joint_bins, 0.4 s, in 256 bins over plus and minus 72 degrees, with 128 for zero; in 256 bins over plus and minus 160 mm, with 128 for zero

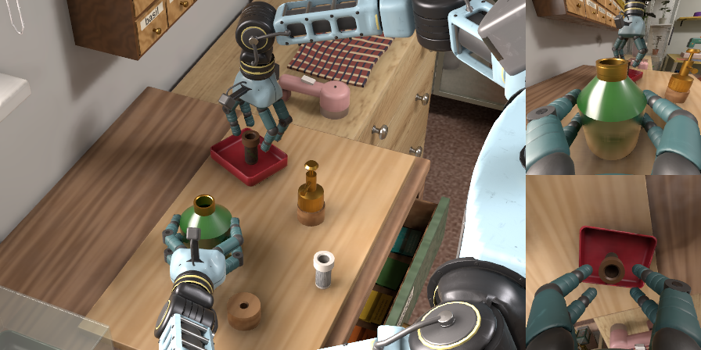R joints 83 46 -96 63 -89 76 -148, 580 -354 78, 2 1 -100, 97 -26 2, 52, tips 19 -35 131, 19 33 131, -19 32 131, -19 -32 131. L joints 64 22 -105 71 -140 -25 -62, 546 -94 72, 34 -93 -16, -94 -34 0, 76, tips 19 44 131, 19 -48 131, -19 -47 131, -19 45 131. Torso joints 764. Camera 22 765 1073, 33 -67 -66, -91 -42 -2

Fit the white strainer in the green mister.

129 129 128 129 128 129 128 110 128 128 128 128 128 128 128 127 128 128 128 128 128 128 128 128 128 128 128 139 128 128 128 128 128 128 128 128 128 128 128 128 128
